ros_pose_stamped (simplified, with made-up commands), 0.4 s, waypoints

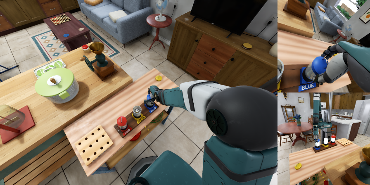R 301 476 137, -6 9 -99, 59 80 3, 61, tips 15 9 124, 24 85 126, 7 85 125. Base. Head 50 57. Camera -15 227 805, 35 42 -84, 77 -64 0
pose: {position: {x: 0.3009, y: 0.4760, z: 0.1373}, orientation: {x: -0.312, y: -0.949, z: -0.031, w: 0.044}}
gripper: {position: 0.0609}
thumb: {thumb_x: 0.0146, thumb_y: 0.0089, thumb_z: 0.1245}
index: {index_x: 0.0240, index_y: 0.0848, index_z: 0.1256}
middle: {middle_x: 0.0066, middle_y: 0.0847, middle_z: 0.1252}
base: {forward: 0.0000, left: 0.0000, turn_left: 0.000}
head: {pan: 0.872, tilt: 0.995}

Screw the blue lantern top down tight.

pose: {position: {x: 0.2979, y: 0.4757, z: 0.1363}, orientation: {x: 0.026, y: -0.975, z: -0.019, w: -0.222}}
gripper: {position: 0.0587}
thumb: {thumb_x: 0.0151, thumb_y: 0.0114, thumb_z: 0.1245}
index: {index_x: 0.0240, index_y: 0.0829, index_z: 0.1256}
middle: {middle_x: 0.0066, middle_y: 0.0822, middle_z: 0.1252}
